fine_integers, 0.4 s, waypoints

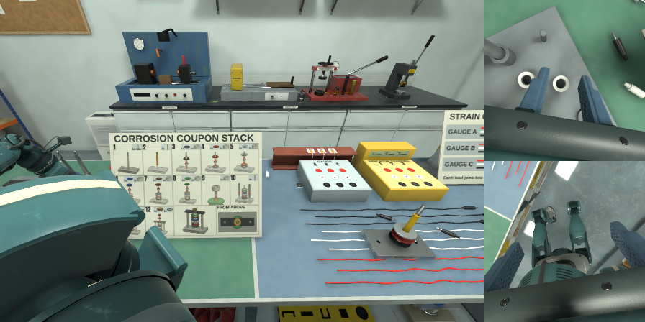R 335 -111 449, 0 0 -100, 0 -100 0, 110. L 96 805 63, 49 3 -87, 8 -100 1, 38. Base. Head 44 34. Camera 93 61 503, 60 57 -56, 69 -72 0
33497,-11051,44937,-31410,7,3,11000,9633,80542,6285,-30246,-1262,-7977,3752,0,0,0,7665,5949

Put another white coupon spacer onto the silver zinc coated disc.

33498,-11048,44937,-31413,4,2,11000,9479,80499,2787,-30254,-1269,-7939,3752,-19,18,0,7662,5949
